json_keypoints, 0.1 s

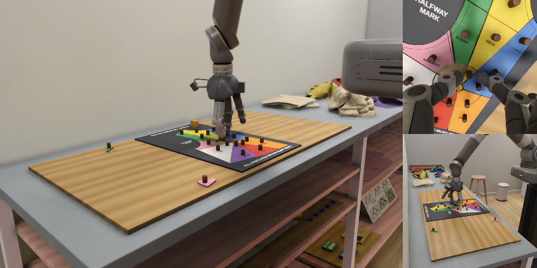R 624 3 44, 2 -4 -100, 53 -85 4, 21, tips 0 -23 176, 30 116 164, 0 21 178, -30 114 165. Base. Camera -153 670 315, 77 -58 -26, -60 -80 -3
{"arm": {"points": [620.7, 6.9, 164.4, 612.6, 20.1, 43.6, 634.5, -14.9, 45.4], "thumb": [0.0, -23.2, 175.7], "index": [30.3, 115.7, 164.1], "middle": [0.0, 21.4, 178.4], "ring": [-30.3, 114.5, 165.1]}, "base": [0.0, 0.0, 0.000]}

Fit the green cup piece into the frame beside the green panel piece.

{"arm": {"points": [620.8, 7.0, 166.3, 612.5, 20.6, 45.5, 634.8, -15.1, 47.3], "thumb": [0.0, -23.9, 175.7], "index": [30.3, 123.7, 157.9], "middle": [0.0, 21.7, 178.4], "ring": [-30.3, 124.5, 157.1]}}
